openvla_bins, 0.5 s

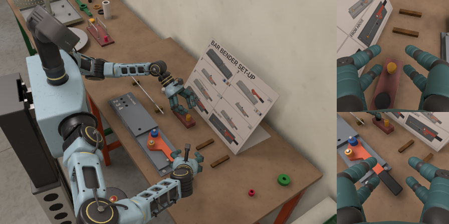R 69 168 1183, 13 -21 97, 99 13 -11, 47, tips 19 -32 131, 19 31 131, -19 30 131, -19 -31 131. L 85 -17 1445, 60 80 4, -68 53 -50, 36, tips 19 26 131, 19 -26 131, -19 -26 131, -19 26 131. Base. Camera 1145, 0 -68 -73

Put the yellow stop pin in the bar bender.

128 128 128 128 128 128 107 128 128 128 128 128 128 128 128 128 128 128 128 130 134 132 128 128 128 84 128 128 128 128 128 128 128 128 128 128 128 128 128 128 128
